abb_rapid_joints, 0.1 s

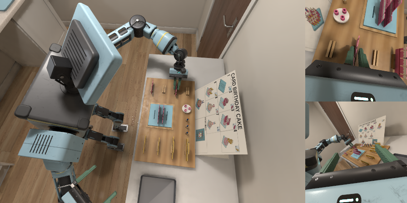R joints 29 40 64 139 -60 82 2, 311 -344 300, 64 77 -7, 74 -64 -22, 110. L joints -51 132 68 83 -42 60 -73, 577 216 68, 0 -64 -77, -100 -1 0, 14. Torso joints 395. Base. Camera 501 -273 898, -7 41 -91, 99 12 -3
T_ROB_R: MoveAbsJ [28.5,40.5,63.6,138.9,-59.5,81.8,2.0], vmax, fine, tool0;
T_ROB_R: g_MoveTo 110.0;
T_ROB_L: MoveAbsJ [-51.3,131.6,67.6,82.7,-41.9,59.7,-72.5], vmax, fine, tool0;
T_ROB_L: g_MoveTo 14.3;
Set_torso [395.4];
Set_base [0.0,0.0,0.0];

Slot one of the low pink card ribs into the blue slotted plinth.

T_ROB_L: g_MoveTo 0.3;
